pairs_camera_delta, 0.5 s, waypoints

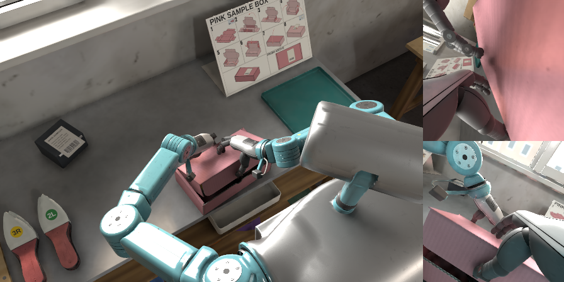R 55 62 1200, -36 55 75, -59 -76 28, 72, tips 16 2 124, 22 89 125, 4 89 125. L -42 35 1297, -19 30 94, -79 52 -32, 84, tips 15 3 125, 21 -96 125, 5 -97 125. Base. Camera 1931, 0 -57 -82

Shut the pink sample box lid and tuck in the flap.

R: position x=-4 y=-5 z=+4 rotation rx=-2.2 ry=+1.5 rz=-1.2 grip=-17 thumb thumb_x=-4 thumb_y=+10 thumb_z=+0 index index_x=+0 index_y=+0 index_z=+0 middle middle_x=+0 middle_y=+0 middle_z=+0 | L: position x=+1 y=+1 z=+0 rotation rx=-0.1 ry=+0.4 rz=+0.6 grip=+1 thumb thumb_x=+1 thumb_y=+1 thumb_z=-1 index index_x=+2 index_y=+0 index_z=+0 middle middle_x=+0 middle_y=+1 middle_z=+0 | base forward=+1 left=+0 turn_left=+0.0
